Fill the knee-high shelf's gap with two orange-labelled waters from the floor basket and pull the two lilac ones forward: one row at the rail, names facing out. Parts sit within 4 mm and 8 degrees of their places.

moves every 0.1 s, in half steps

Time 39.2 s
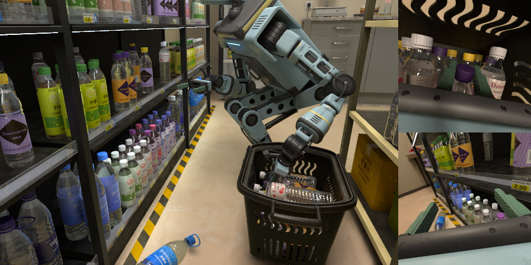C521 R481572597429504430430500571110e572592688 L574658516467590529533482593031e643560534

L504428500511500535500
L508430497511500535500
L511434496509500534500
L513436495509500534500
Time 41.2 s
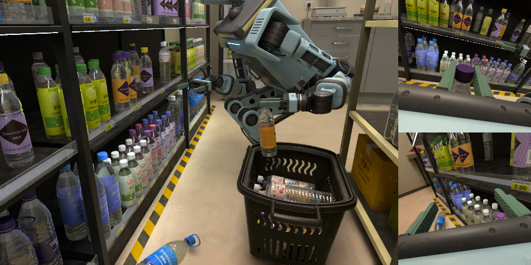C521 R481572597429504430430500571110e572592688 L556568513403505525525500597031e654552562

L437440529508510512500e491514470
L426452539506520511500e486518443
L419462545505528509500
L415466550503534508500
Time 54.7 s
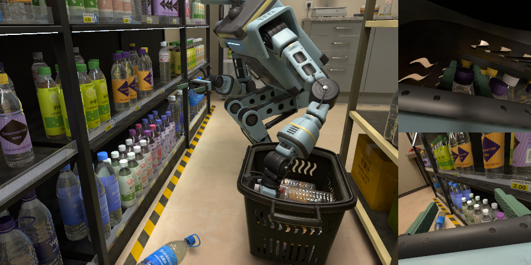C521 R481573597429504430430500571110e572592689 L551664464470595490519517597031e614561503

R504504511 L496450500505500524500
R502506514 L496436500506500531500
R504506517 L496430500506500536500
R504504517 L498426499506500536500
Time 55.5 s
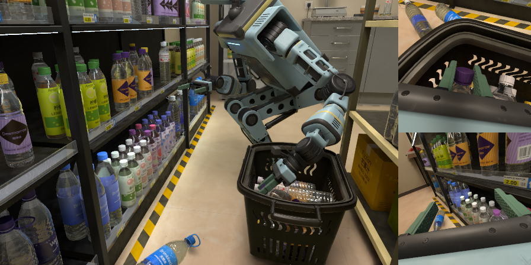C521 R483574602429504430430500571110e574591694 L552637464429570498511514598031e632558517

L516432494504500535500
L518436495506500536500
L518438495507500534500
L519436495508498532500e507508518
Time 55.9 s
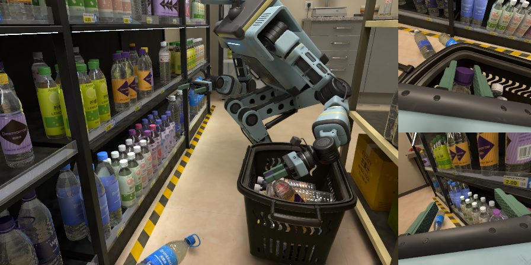C521 R483574602429504430430500571110e574591694 L556622463410544501507511599031e634564525

L521432496508498527500e511500514
L519426497508498526500e513496515
L515420500509498524500e515494515
L507416505508498521500e520488515
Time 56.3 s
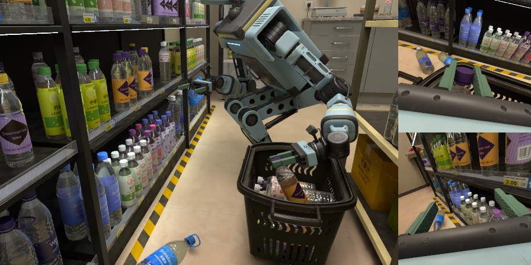C521 R483574602429504430430500571110e574591694 L559606462403525502503505600031e636564529

L496416509507496518500e523486517
L483414514508498517500
L473414521508500517500
L459416528505502518500
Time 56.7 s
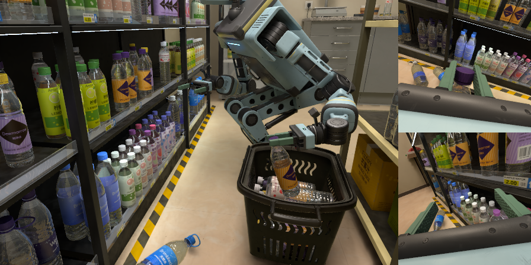C521 R483574602429504430430500571110e574591694 L555588466401512502502500600031e641562533

L448420534503504519500e502504514
L439418539502504521500e499506508
L436422542501504518500e495508507
L433420543501506518500e490512502
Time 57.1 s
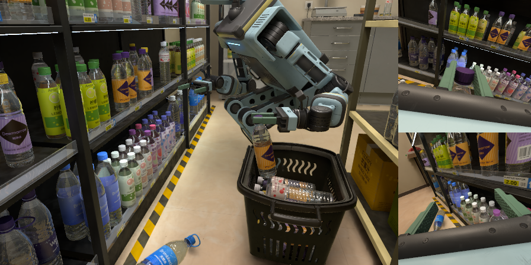C521 R483574602429504430430500571110e574591694 L542570474400497505505500600031e640564536

L433422543501506518500e479524502
L433422543501504518500e470534504
L432424545501504518500e470530500
L432428546501502518500e475522493
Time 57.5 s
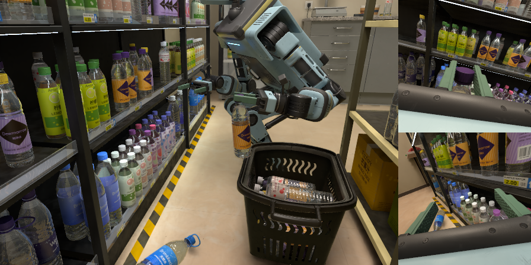C521 R483574602429504430430500571110e574591694 L529555483401485508508500600031e635570536

L431436548502500516500e476516490
L429442552501498513500e475514487
L427448557499496513500e474514484
L426456559500494511500e475510478
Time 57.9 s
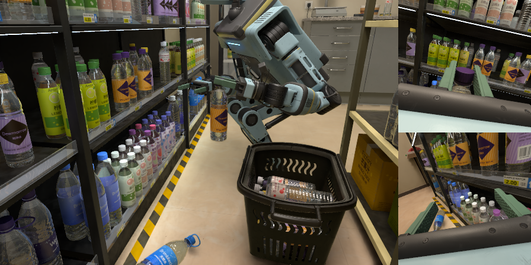C521 R483574602429504430430500571110e574591694 L511542496404474506506501600031e629573533

L425462561500492509500e475502467
L422466564501490507500
L421468566499490506500
L421468566499490506500
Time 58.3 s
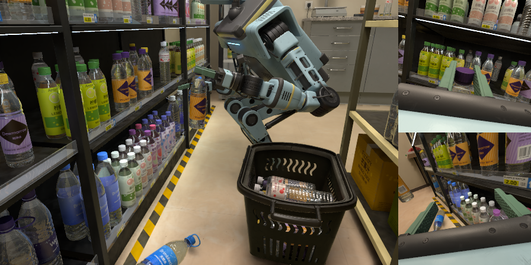C521 R482574602429504430430500571110e574591694 L496535508405469500500500600031e622572522

L423468565499490506500
L423468566500490504500e406464400
L425470565498488504500e387486429
L432472566499486502500e377508461
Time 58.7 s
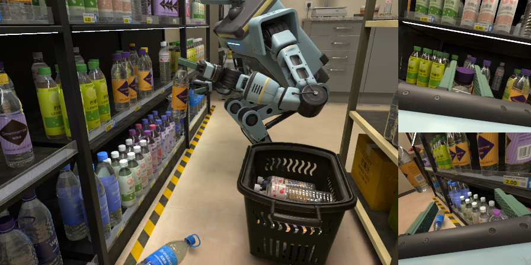C521 R483574602429504430430500571110e574591694 L478527524407464491490500599031e603566503

L438470571499486502500e373528495
L446468577500486500500e371542524
L453468582501484498500e371550550
L461468588502484496500e372550573
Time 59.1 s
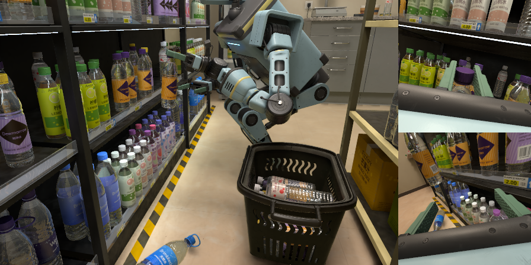C521 R482574602429504430430500571110e574591694 L467521541409465479478499598031e575574507

L470468592501482494500e376546594
L478468595501480492500
L482468595503480493500
L483470589503482493500
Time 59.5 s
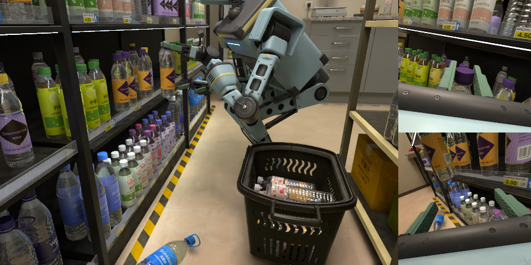C521 R482574602429504430430500571110e574591694 L462514561411471465464499593031e549582531

L487474575501484492500
R502500501 L491482555501490494500
L496488533501494498500
L497494516
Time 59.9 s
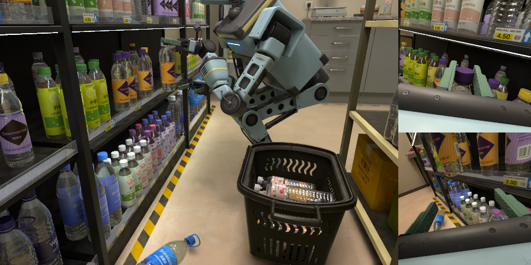C521 R483574602429504430430500571110e574591694 L461511572413475458457500590031e537581548

hold
L500498500500500500500
hold
hold
hold
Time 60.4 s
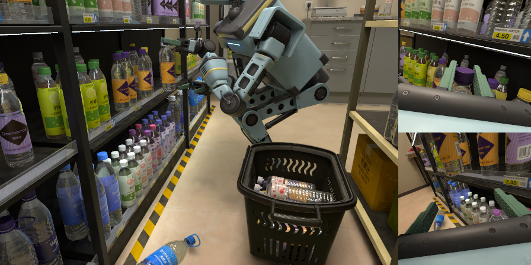C521 R483574602429504430430500571110e574591695 L461511572413475458457500590031e537581549

L490498498
L477498497500504500500
L459498493499508502500
L442498492499512502500
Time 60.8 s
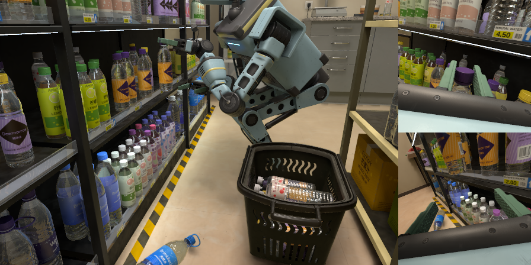C521 R483574602429504430430500571110e574591695 L456511571412475461459500591031e536580547

L426500489497514501500
L417500490498516499500
L413500488498518499500
L415502489497518501500
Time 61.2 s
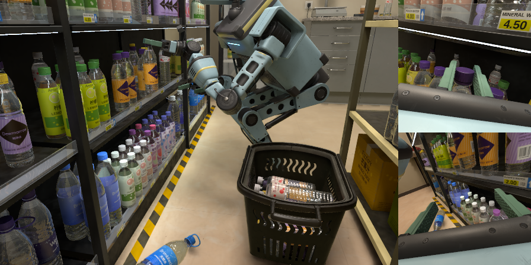C521 R483574602429504430430500571110e574591694 L438512569408475472470502595031e531575541

L428506490497514501500
L442514492498512499500
L465526495498508499500
L488536497
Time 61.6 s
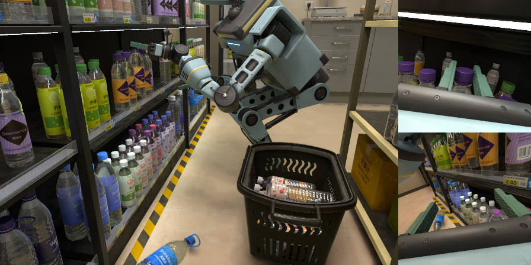C521 R483574602429504430430500571110e574591694 L426515567405474480478504598031e529572537

L500534500500502500500
L503526499
L501516498
L500510500
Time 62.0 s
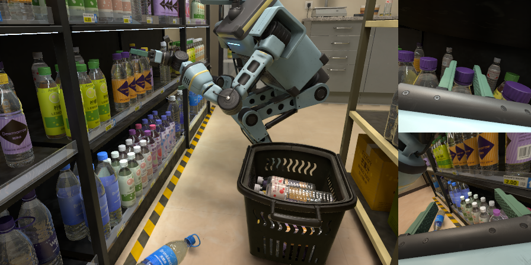C521 R483574602429504430430500571110e574591694 L426521567405474481479504598031e532575537

hold
L500508500500500500516
hold
L498506499501500498500
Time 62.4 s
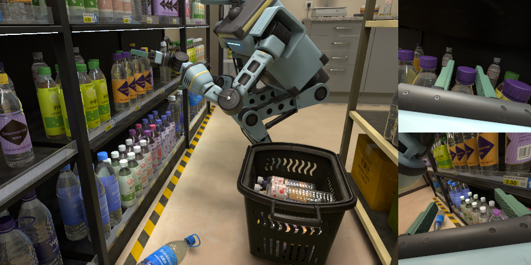C521 R483574602429504430430500571110e574591695 L426522567405474481479504598047e533575537

L499500502501504498500
L499500502503510497500
L499500502504520495500
L501500503505526493500
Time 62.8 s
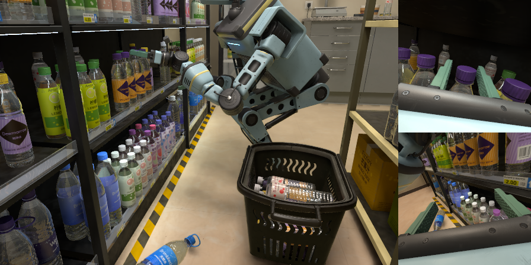C521 R483574602429504430430500571110e574591695 L426522568404476488487503599047e533574533

L501500503505526493500
L501500503502524495460
L501500503502516496460
L499500502501508498460
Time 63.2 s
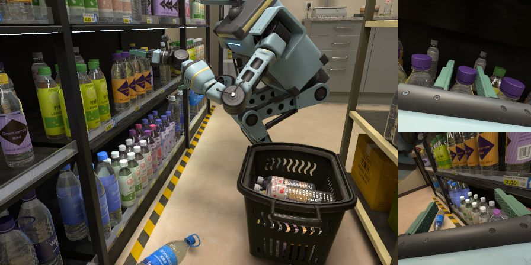C521 R483574602429504430430500571110e574591695 L426522568402480503503501600040e534569524

L499502502501504498467
hold
hold
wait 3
L499500497
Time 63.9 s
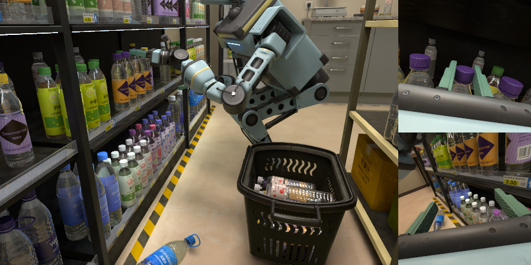C521 R483574602429504430430500571110e574591695 L426522568402481506506500600031e535569523

hold
L500496500500498500500
L500494500500496500500
L500492500500488500500
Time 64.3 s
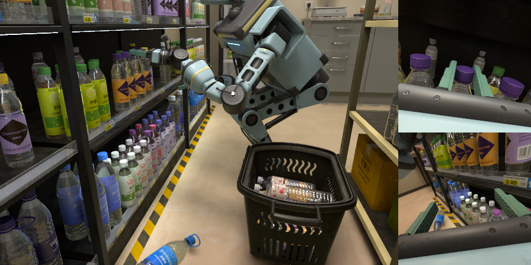C521 R483574602429504430430500571110e574591695 L426522568402481504504500600031e534569523

L501490498500480500500
L501490498499472502500e484520556
L502494496499468502500
L501498498500474500500
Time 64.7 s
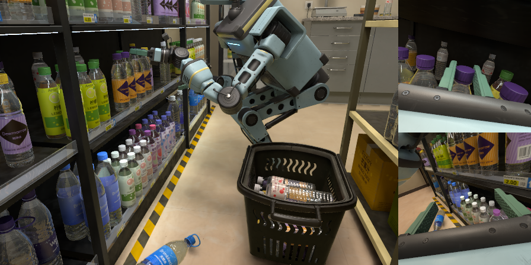C521 R483574602429504430430500571110e574591694 L426521567403481486485500599031e531572533

L503496499500480500500
hold
L500496500500496500500
R500500500 L500496500
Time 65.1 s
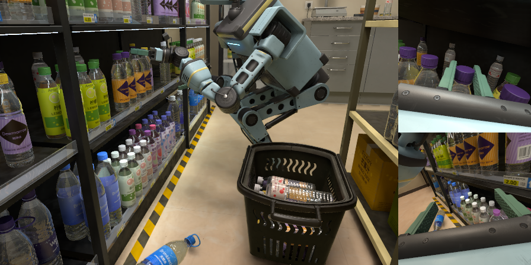C521 R483574602429504430430500571110e574591694 L426521567405482476476500597031e529573538

L501496503501500503500
hold
L500498500
hold
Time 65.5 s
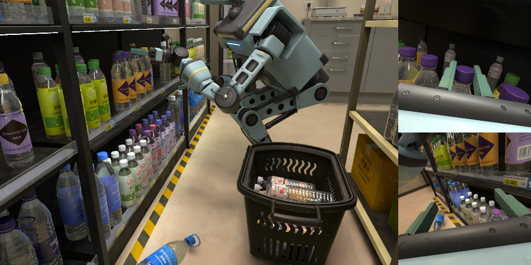C521 R483574602429504430430500571110e574591694 L426521567405481476476500597031e530573539

hold
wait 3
L500496500497498501500
L499494502
L499496502497498501500
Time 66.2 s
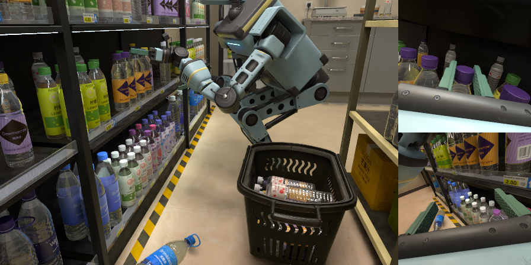C521 R483574602429504430430500571110e574591695 L426521567405481476475501597031e529573539

hold
L500498500499498502500
hold
hold
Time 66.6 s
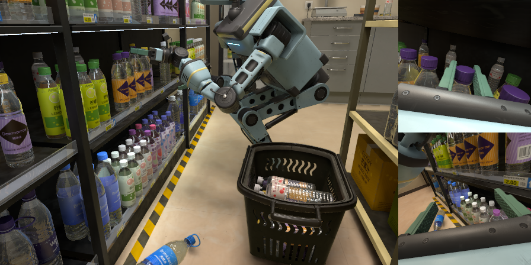C521 R483574602429504430430500571110e574591695 L426521568405480475474501596031e529573539

hold
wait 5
L501500498
L501504498
L502504501
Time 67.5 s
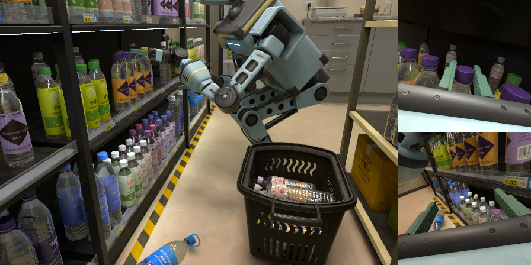C521 R483574602429504430430500571110e574591695 L426521567405480475474501596031e530573539

L501502503
L500500500
L500502500500500500515
hold
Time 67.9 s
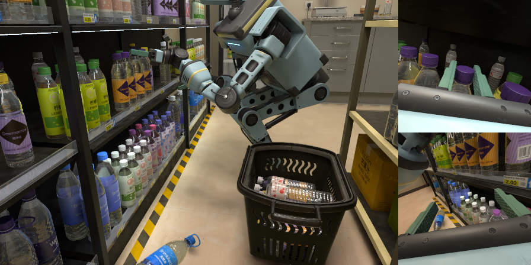C521 R483574602429504430430500571110e574591695 L426522567405480475474501596032e530574539

hold
hold
hold
hold
hold
